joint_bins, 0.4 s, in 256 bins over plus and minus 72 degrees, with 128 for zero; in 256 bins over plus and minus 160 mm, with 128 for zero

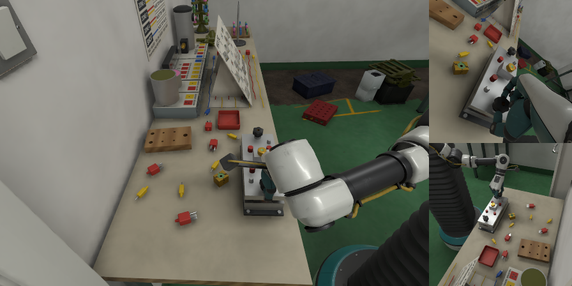R joints 32 -4 55 -37 -105 116, 483 -294 85, 0 0 -100, -46 -89 0, 16, tips 17 25 106, 18 68 108, 6 45 63, -10 43 56, -22 41 51. Torso joints 443. Base. Camera 701 3 550, -21 -71 -67, -95 32 -4

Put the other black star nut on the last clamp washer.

101 128 169 124 165 53 73 126 122 128 128 135 128 128 127 133 128 127 131 128 127 132 128 128 128 128
